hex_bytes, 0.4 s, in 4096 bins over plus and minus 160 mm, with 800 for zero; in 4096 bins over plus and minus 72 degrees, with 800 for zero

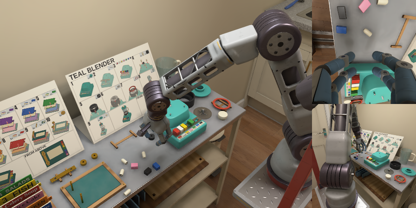R 20 818 810, 2 96 27, -77 -16 62, 33, tips 18 -25 147, 18 24 147, -18 25 147, -18 -24 147. Base. Camera 924, 2 63 77, 100 -2 0

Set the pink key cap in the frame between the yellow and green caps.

B958F889677874D46ABC6800800800800800800800800800800800800800800800
